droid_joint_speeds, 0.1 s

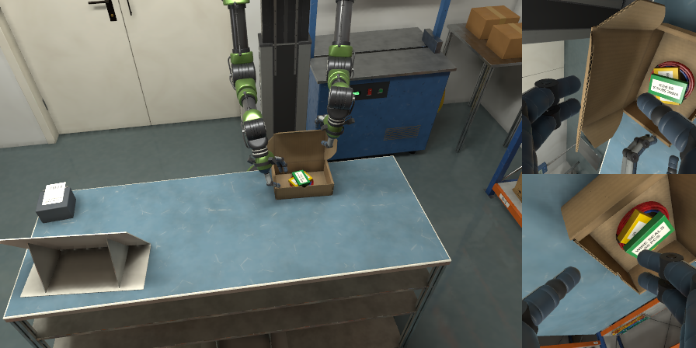R joints -4 14 78 7 -61 -140, 592 -98 918, -9 52 -85, -86 39 33, 53, tips 0 -35 146, 12 34 147, -12 34 147. L joints -13 26 84 3 -109 -154, 521 72 1065, -62 -18 -76, 75 14 -64, 52, tips 0 35 146, 12 -34 146, -12 -34 146. Torso joints 778. Base. Camera 1755 -231 2055, -72 4 -69, 8 100 -3

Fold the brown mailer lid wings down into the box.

[0.17, -0.25, 0.69, 0.03, -0.35, -0.06, 0.59, 0.000, 0.000, 0.000, 0.000, 0.000, 0.000, 0.000, 0.000, 0.000, 0.29, -0.58, 0.87, 0.16, 0.33, 0.22, 0.59, 0.000, 0.000, 0.000, 0.000, 0.000, 0.000, 0.000, 0.000, 0.000, 0.000, 0.000, 0.000, 0.00]
